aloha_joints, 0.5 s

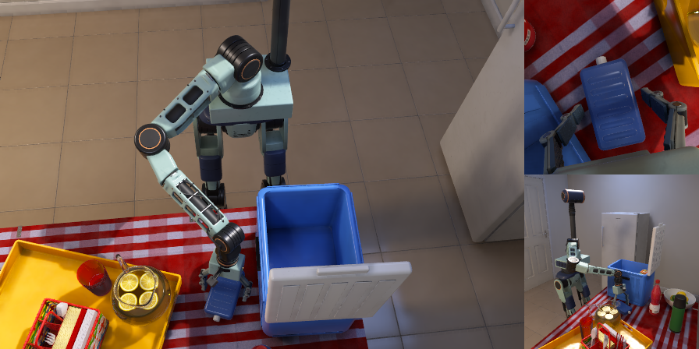R joints 55 101 76 93 -116 71 -115, 602 -103 25, 23 -10 -97, -35 -94 1, 120. Torso joints 430. Camera 1095 -66 1602, -50 7 -86, 10 99 2
[0.966, 1.759, 1.332, 1.631, -2.022, 1.242, -2.008, 0.87, 0.430]

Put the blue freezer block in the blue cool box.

[0.968, 1.759, 1.332, 1.631, -2.021, 1.242, -2.009, 0.62, 0.430]
